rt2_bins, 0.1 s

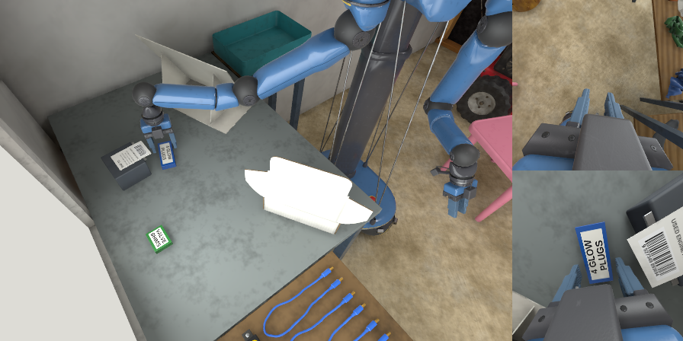R 184 -841 889, 8 2 -100, 27 -96 0, 65. L 426 201 774, 45 18 -88, 36 -93 -1, 30. Base. Camera 906 -526 1720, -58 2 -81, 3 100 0

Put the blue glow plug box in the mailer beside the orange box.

0 128 128 124 128 128 128 80 128 128 128 128 128 128 172 128 128 128
